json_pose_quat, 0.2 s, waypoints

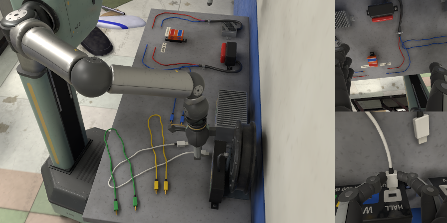R 641 -208 897, 9 8 -99, -23 97 5, 12, tips 0 -15 143, 23 104 128, 0 15 146, -23 104 128. L 519 326 1192, 0 0 -100, 0 -100 0, 126, tips 0 76 145, 23 -74 147, 0 -74 147, -23 -74 147. Base. Camera 797 -948 1899, -23 64 -73, 94 35 1
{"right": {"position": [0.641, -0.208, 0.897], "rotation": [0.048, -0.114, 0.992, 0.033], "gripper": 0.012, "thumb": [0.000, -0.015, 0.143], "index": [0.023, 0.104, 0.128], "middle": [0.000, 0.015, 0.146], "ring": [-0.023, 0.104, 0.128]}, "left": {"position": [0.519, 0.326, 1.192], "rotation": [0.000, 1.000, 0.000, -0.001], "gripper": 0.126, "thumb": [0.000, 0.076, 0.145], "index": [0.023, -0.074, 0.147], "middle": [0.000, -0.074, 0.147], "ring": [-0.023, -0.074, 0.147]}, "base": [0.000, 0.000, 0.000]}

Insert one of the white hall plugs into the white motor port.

{"right": {"position": [0.651, -0.209, 0.900], "rotation": [0.052, -0.113, 0.991, 0.041], "gripper": 0.000, "thumb": [0.000, 0.022, 0.118], "middle": [0.000, -0.037, 0.099]}, "left": {"position": [0.520, 0.326, 1.192], "rotation": [0.001, 1.000, 0.000, -0.001]}}
